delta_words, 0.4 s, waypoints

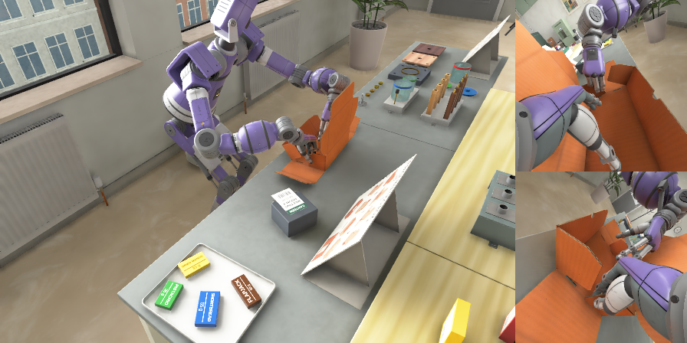R 192 885 1182, 35 91 -22, 54 0 84, 0, tips 14 37 124, 23 50 124, 7 50 125, -10 43 55. L 262 849 1328, -9 100 -1, 31 4 95, 96, tips 15 12 123, 24 -106 124, 6 -106 125, -10 -40 66. Base. Camera 925, -2 62 78, 100 3 0

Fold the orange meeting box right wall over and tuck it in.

R down 4 near 1 tipaway 0 open 1t505521492i498493497m498491496r500500500 L right 5 up 21 away 13 tipnear 1 ccw 14 tipleft 9t500501499i500500500m500499500r500500500 B500500500
